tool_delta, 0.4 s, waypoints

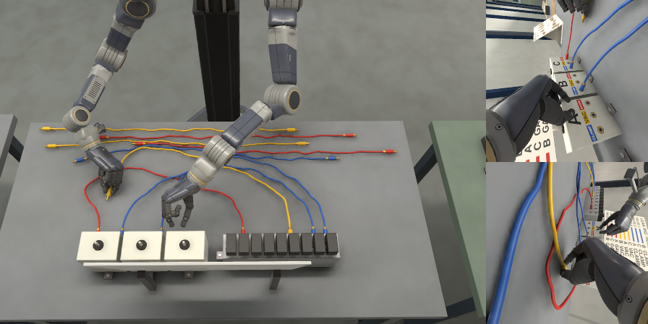R -418 1189 540, -15 67 -73, 97 -4 -23, 0, tips 14 36 125, 16 59 126, 7 44 66, -10 42 59, -21 41 53. L -179 1089 395, -2 68 -73, 100 4 0, 7, tips 15 -31 124, 15 -63 126, 6 -44 74, -9 -40 66, -21 -39 59. Base. Camera 1202, 0 88 47, 100 0 0

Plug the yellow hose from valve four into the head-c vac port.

R505504498497502498499t502507498i501493498m500500501r500500500l500500501 L500500500500500500501t500501500i499499500m500501499r500500500l500500500 B500500500
